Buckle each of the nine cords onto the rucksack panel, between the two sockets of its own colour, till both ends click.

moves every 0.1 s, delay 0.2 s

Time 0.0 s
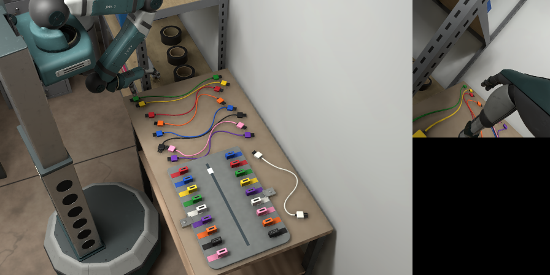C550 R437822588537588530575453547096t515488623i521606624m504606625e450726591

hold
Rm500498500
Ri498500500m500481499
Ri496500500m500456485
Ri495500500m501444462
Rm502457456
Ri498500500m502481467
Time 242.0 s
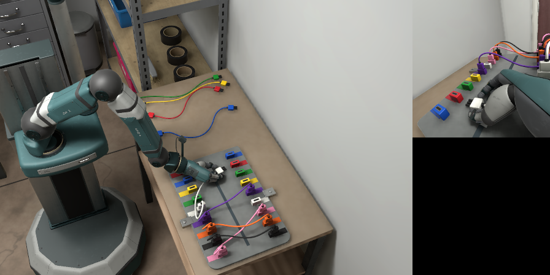C550 R508857506569555548557500418016t516525624i516568626m506543574e421749508

Rt499504500i500494500
Rt499505499i500494499
Rt500517495i502482494m500500497
Rt502529489i504472487
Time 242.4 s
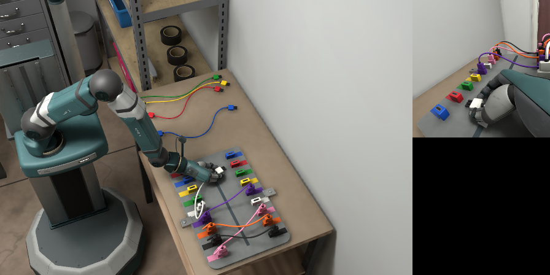C550 R508856506569555548557500418013t516527625i516565626m506543574e421749508

Rt503532487i506469485m501500497
Rt502534486i504468485m501500497
Rt503533486m500500497
Rm500500497
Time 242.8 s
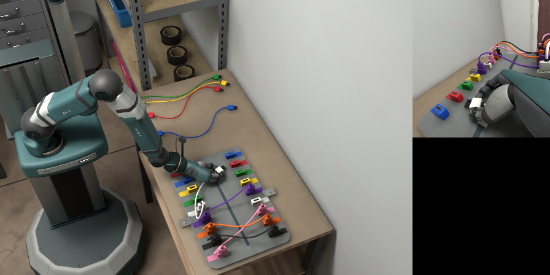C550 R508857506569555548557500418010t516529624i517563625m506543571e421749508

Rm500500497
R500498499t502526490i504474489m500500497
R500489499499500500500t501519494i502481493m500500497
R501478499497499500500t501515496i503484495m500500497
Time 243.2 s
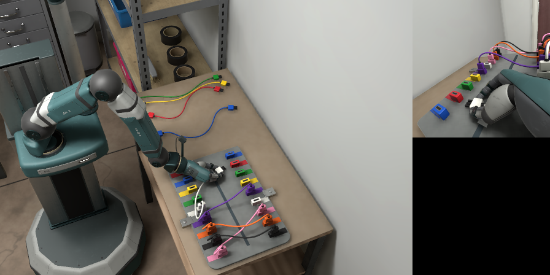C550 R508857506569555548557500418009t516529624i516563626m507544567e421749508

R502465498495498501500m500500497
R503456497493497502500m500501498
R505456496489495504500
R507463495485493505500
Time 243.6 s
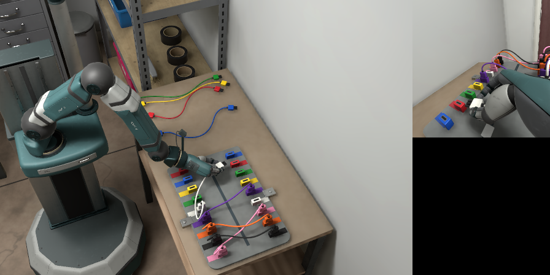C550 R508845505567558546559496419011t516528625i516563626m507544564e416742508

R509471494484492505500
R509476493484492505500
R509480493484491505500
R509481494484491505500
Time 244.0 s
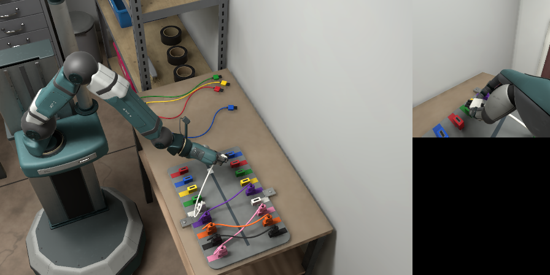C550 R511831502558572538567484428011t516528625i516563626m507545563e405733509

R509482494484491505500
R508482494485491505500
R508483494485491505500
R509484493485491505500
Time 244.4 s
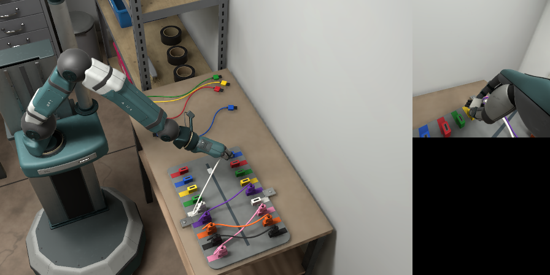C550 R515824499547584526578474443011t516528625i516563626m507545563e401730509

R510485492485490505500
R510487492485490505500
R511490492485490505500
R511493491485490505500
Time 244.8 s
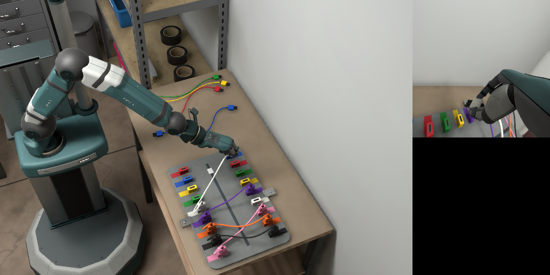C550 R518817496538592512587470461011t516528625i516563626m507545563e400729509

R512495490485490505500
R513497489486490505500
R514498488486490505500
R514501488485490505500t502518494i502483494
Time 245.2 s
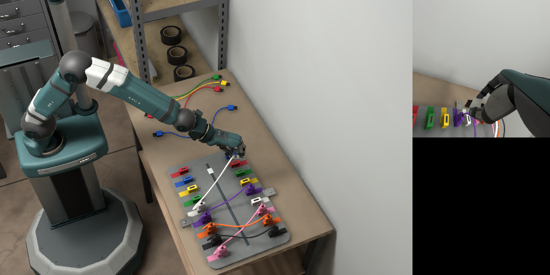C550 R523814491529595496594470482011t516528625i516563626m507545563e403731508

R514501488485489505500t502522493i502480493
R514502488486489505500t502518494i502483494m500501499
R514502488486489505500
R514502488486489505500t502521493i504480493
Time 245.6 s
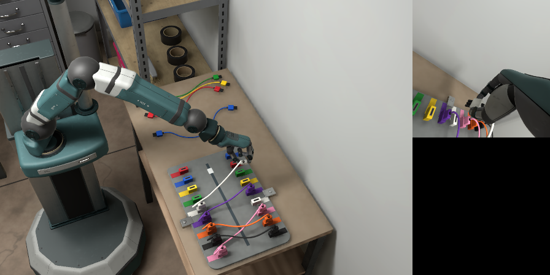C550 R529815485523595479597477503011t516528624i515563625m507545563e408735506

R513503487486489505500t502524492i504477491
R513505487486489505500t502527490i504474489
R514508487487489505500t502530488i504471487
R513514488487489505500t503533486i505468485
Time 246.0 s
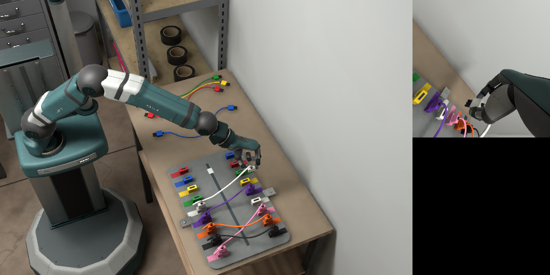C550 R535816479521591464596487524011t517529624i516563626m507546562e414741505

R510528490490491504500
R506542493493494503500
R503546496t504530488i506471487
R501542499499499500500t502523492i504478491
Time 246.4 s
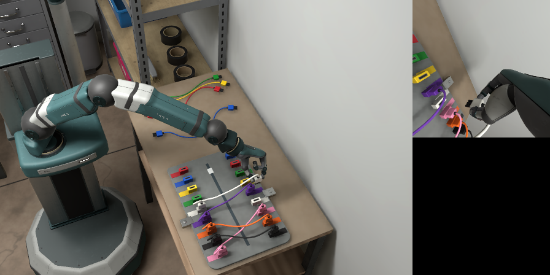C550 R540825474521585452592499539010t516529624i515563625m507545562e421749502

R500533501t501515495i502485495
R500523501
R500511501t501515496
R499503500
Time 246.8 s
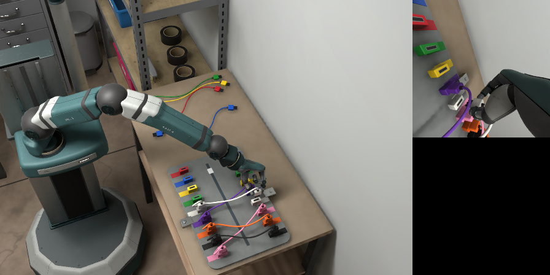C550 R541841473521584451592501540011t517529624i515564625m507545562e426757501

hold
hold
hold
R500500501499499500500
R500500501498498500500
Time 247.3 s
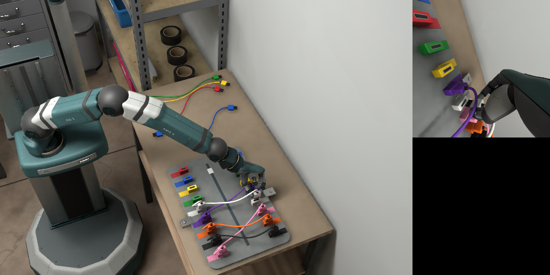C550 R540843473521584451592501540012t517528624i515564625m507545562e426758501

R499501501497497500500
R499501501497497500500
R499501501498498500500
R499501500498498500500t500516495i503484495
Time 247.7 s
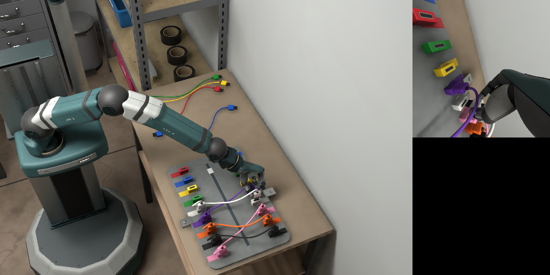C550 R540844474523583449590502543012t517528624i515564625m507545562e426758501

R499502500
R500502500
R500503500
R500503500
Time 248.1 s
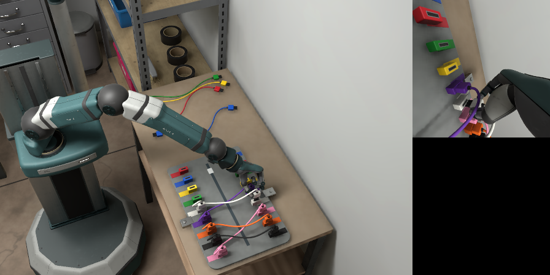C550 R540844474524582447589503545011t516528624i516564625m507545562e426758501

R500503500
R500503500
R499504500
R499504500500500499500
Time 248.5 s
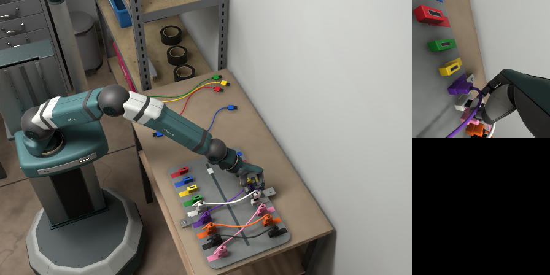C550 R540846474524582447589503545011t516528624i516564625m507545562e427759501

R500503500500501498500
R500504500t501519494i502480493
Rt502523493i503477492
R500504500500500500500t503526491i505474490
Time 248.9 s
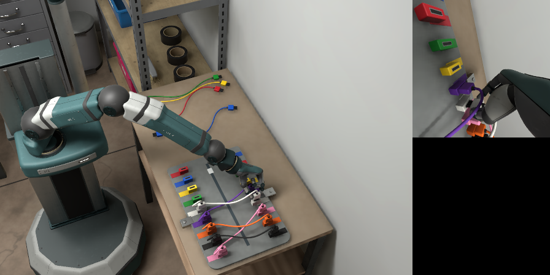C550 R540847474525581447589501545011t515528624i516564625m507545562e427759501

Rt503529489i505471488
Rt504532488i506469486
R499504500500500500500t504533486i506467484
R499506500500500498500i505467484
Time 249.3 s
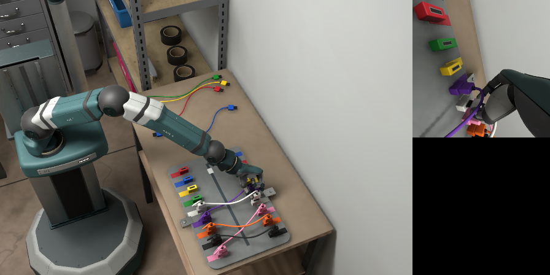C550 R540847474525581447590501545011t515529624i517563626m507545562e427759501

R499507500500501497500
R499509500500501497500
R500511500500501498500
R500512500500500498500
